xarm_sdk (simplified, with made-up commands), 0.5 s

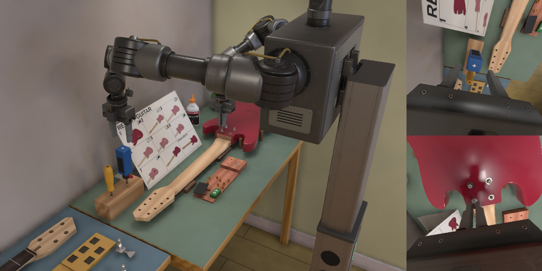R 512 -322 113, 0 0 -100, -100 1 0, 8. L 635 205 273, 0 0 -100, -100 2 0, 60. Base. Camera -230 1084 951, 45 -75 -49, -86 -51 -1
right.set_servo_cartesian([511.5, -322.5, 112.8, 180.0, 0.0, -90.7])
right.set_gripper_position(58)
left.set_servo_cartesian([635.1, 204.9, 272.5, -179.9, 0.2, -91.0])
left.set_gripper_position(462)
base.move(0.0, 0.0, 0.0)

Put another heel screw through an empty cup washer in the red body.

right.set_servo_cartesian([511.7, -322.1, 103.4, 180.0, 0.0, -90.7])
right.set_gripper_position(0)
left.set_servo_cartesian([635.2, 205.0, 272.4, -179.9, 0.2, -91.0])
